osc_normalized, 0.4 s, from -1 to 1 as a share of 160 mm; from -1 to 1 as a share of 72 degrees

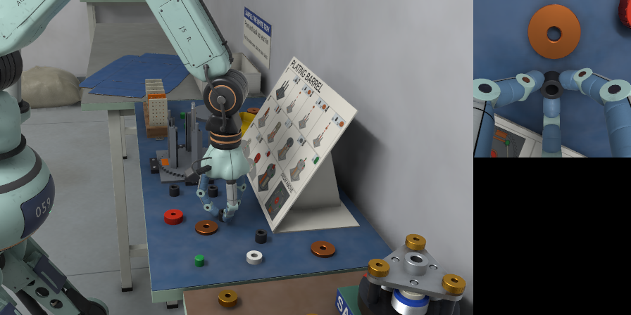R 457 -36 20, 1 0 -100, -41 91 -1, 17, tips 0 -17 146, 14 8 146, -14 7 146. Base. Camera 550 -913 556, -7 90 -43, 99 10 3

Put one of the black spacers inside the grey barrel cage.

[-0.034, 0.064, 0.255, 0.000, -0.001, -0.042, 0.98, 0.000, 0.010, -0.004, -0.008, -0.010, -0.006, 0.008, -0.004, -0.006, 0.000, 0.000, 0.000]
